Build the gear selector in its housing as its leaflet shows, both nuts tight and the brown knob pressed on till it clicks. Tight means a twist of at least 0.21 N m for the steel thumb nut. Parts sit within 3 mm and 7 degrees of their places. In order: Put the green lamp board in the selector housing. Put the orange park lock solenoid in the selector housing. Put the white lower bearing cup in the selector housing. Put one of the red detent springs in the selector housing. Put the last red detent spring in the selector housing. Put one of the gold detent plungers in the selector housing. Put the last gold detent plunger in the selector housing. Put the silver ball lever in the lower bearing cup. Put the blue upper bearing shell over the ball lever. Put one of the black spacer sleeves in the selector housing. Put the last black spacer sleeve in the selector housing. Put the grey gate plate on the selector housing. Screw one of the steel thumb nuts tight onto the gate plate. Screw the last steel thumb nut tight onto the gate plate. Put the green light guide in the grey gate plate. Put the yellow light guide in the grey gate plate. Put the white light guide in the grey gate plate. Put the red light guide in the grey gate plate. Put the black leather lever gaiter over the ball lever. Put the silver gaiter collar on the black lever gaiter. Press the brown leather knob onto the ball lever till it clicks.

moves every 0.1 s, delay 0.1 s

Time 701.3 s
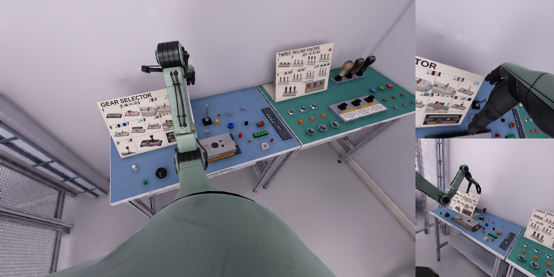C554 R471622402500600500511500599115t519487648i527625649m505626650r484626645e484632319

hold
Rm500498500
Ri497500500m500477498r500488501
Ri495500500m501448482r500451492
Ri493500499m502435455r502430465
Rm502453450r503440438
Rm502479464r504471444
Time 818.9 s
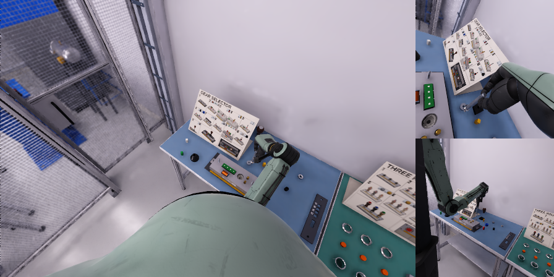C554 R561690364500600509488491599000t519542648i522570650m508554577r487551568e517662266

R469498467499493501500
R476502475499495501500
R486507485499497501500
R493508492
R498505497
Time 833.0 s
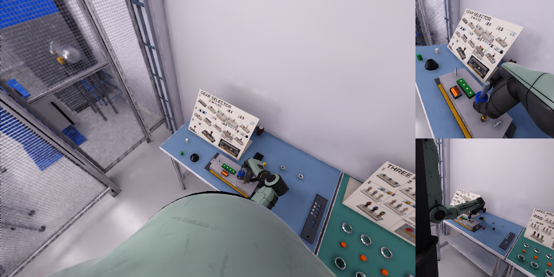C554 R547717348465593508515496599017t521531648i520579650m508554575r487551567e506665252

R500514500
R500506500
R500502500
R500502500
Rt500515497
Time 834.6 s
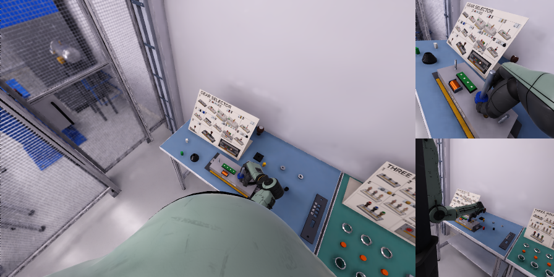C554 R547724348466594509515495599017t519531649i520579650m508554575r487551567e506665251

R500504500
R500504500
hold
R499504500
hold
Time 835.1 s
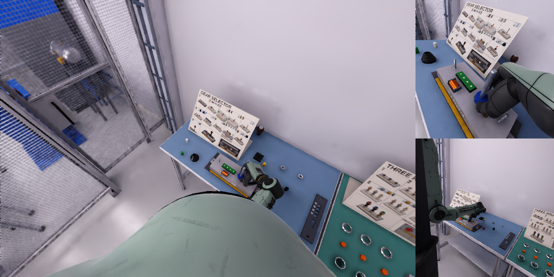C554 R548725348466594509515495599017t520531649i520579650m508554575r487551567e506665252

R500500500
hold
hold
hold
hold
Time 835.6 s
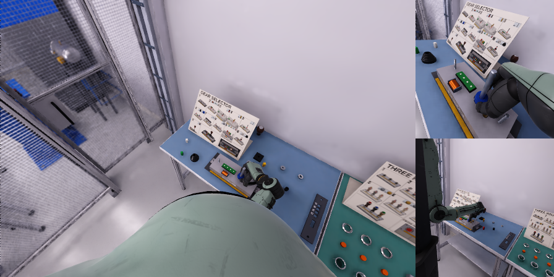C554 R547725348466594509515496599017t520531649i520579650m508554575r487551567e506665252

hold
R498501500
hold
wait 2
Rt501507498i501492498
Rt501500500i500499500
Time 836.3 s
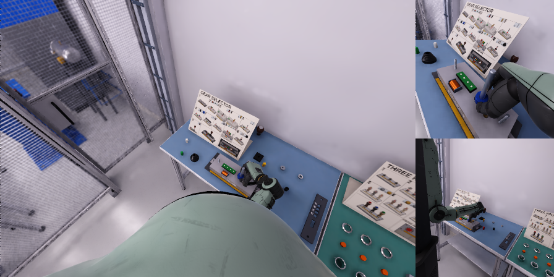C554 R547725348467594509515495599017t519531649i520580650m508554575r487551567e506665252

Rt500499500i500501500
hold
Rt500499500i500500499
Rt500498500i500501500
Rt500494500i500505500m500500501r500500501
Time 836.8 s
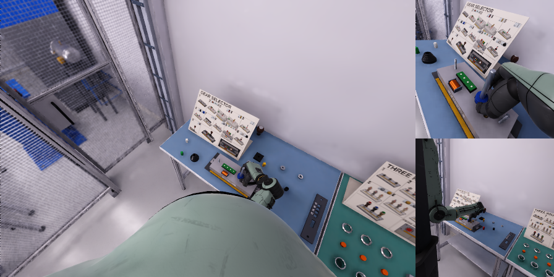C554 R547725348467594509515495599019t520530648i520582650m508554575r487551567e506665252

Rt499492500i499507500m500499506r500498506
Rt499491501i499505500m500499507
Ri500502500m500500507r500499506
Rt499494501m499500507r500499506
Rt499494500i500499500m499500506r500499506
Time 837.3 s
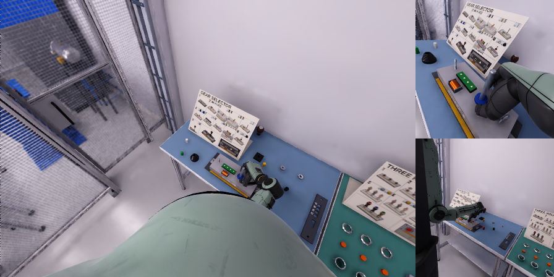C554 R547725348466594509515495599027t520525649i519588650m508553582r487549573e506665251

R501497499m500500503
R504490498t498495500m500500502
R509478499501500500500t499501500m500500502r500500501
R513466499t500504500
R516457498
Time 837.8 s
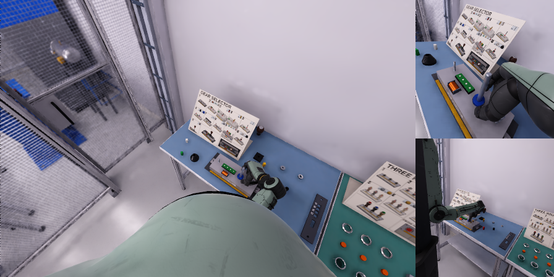C554 R549720347467594510515495599032t519520649i519588650m508553588r487548579e506665252

R518452497t500503500m500500501
R512451501499500499500t500502500
R498453509498499496500
R480464516497499493500
R463478522497499491500
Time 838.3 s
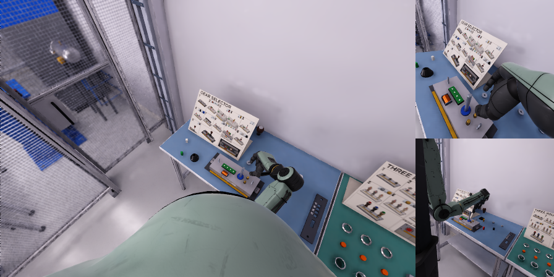C554 R554694348470595509515495599027t519524649i519588650m508552589r487548580e511664256

R454489524497499491500
R452495524498499491500
R454498523498499491500
R456501522498499492500
R457503521499499492500
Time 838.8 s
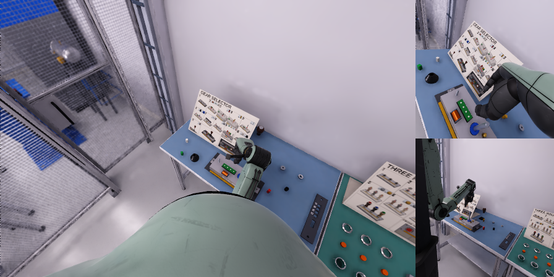C554 R532688360487599503513499599027t519524649i519588650m508552589r487548580e506665256

R461507519499499493500
R468510515499499494500
R481513510
R492513504500500499500
R498508501
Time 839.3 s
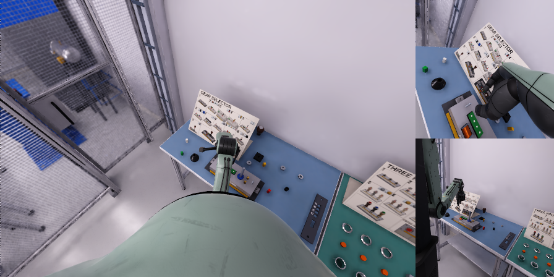C554 R515692369499600500511500599027t519524649i519588650m508552589r487548580e503664259

R500503500
hold
hold
hold
B503500494
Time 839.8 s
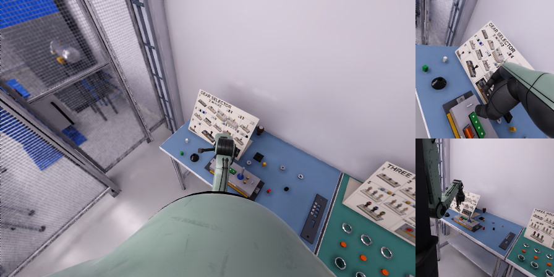C554 R514695370500600500511500599027t519524649i519588650m508552589r487548580e502664258

B507500484
B513500473
R501501501 B518499464
B522499455
B524499449
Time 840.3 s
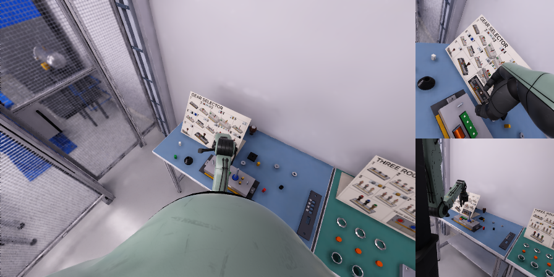C554 R514695370500600500511500599027t519524649i519588650m508552589r487548580e503664259

R501500500 B527499443
B529498439
R501500500 B530498437
B530498440
B529498443
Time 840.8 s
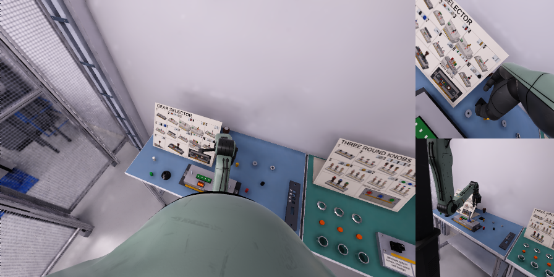C554 R514695370500600500511500599027t519524649i519588650m508552589r487548580e502664258

B526499447
B522499453
B519499460
B515499470
R499499500 B510500481
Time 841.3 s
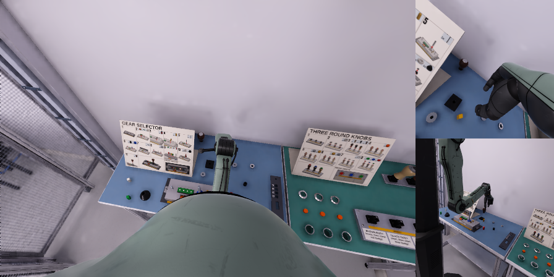C554 R514695369499600500511500599027t519524649i519588650m508552589r487548580e502664258

B504500491
R498499499
hold
hold
hold
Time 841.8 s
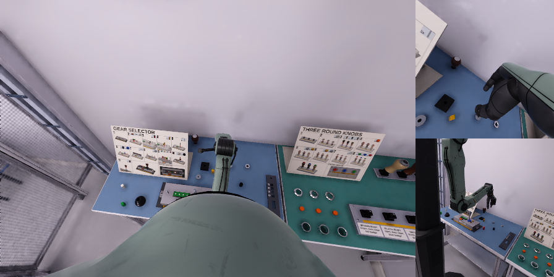C554 R514695370500600500511500599027t519524649i519588650m508552589r487548580e502664259

hold
R500486501t500502500i500497500
R499471501500499500500t500505500i500494500
R497458503500495498500
R496453507500490497500t500502500i500497500
